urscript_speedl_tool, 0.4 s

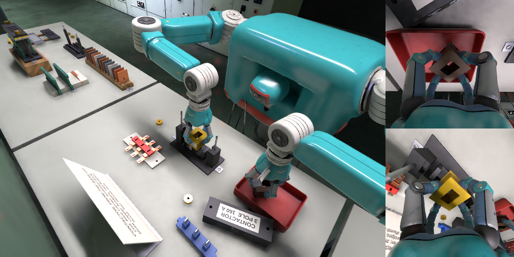R 30 500 476, 0 100 1, 72 1 -70, 46, tips 0 -29 123, 31 0 123, 0 30 123, -32 0 123. L 221 527 314, 1 100 0, -100 1 -2, 50, tips 0 32 122, 29 0 123, 0 -32 123, -30 0 122. Base. Camera 588, 2 70 71, 100 -3 0

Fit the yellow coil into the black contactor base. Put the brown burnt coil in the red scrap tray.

speedl(in_tool([0.001, 0.002, 0.023, 0.00, 0.00, 0.00]), a=5) # right
rq_move(192) # right
set_thumb([0.000, 0.000, 0.000]) # right
set_index([0.000, 0.000, 0.000]) # right
set_middle([0.000, 0.000, 0.000]) # right
set_ring([0.000, 0.000, 0.000]) # right
speedl(in_tool([-0.001, -0.001, 0.023, 0.00, 0.00, 0.01]), a=5) # left
rq_move(184) # left
set_thumb([0.000, 0.000, 0.000]) # left
set_index([0.000, 0.000, -0.002]) # left
set_middle([0.000, 0.000, 0.000]) # left
set_ring([0.000, 0.000, 0.000]) # left
set_base([0.000, 0.000, 0.000])
